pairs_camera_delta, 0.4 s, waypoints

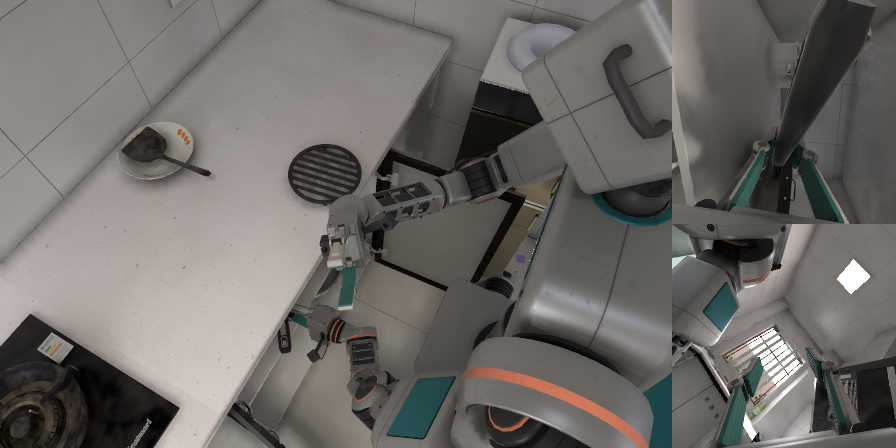R 9 95 777, -9 42 -90, -21 -89 -39, 70. L -164 227 1303, -88 -28 39, -8 -72 -69, 22. Camera 1333, -3 -51 -86

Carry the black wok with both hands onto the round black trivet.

R: position x=-9 y=+13 z=+30 rotation rx=-19.3 ry=+18.2 rz=-2.7 | L: position x=-14 y=+29 z=-18 rotation rx=+0.6 ry=+1.9 rz=+3.7 grip=-22
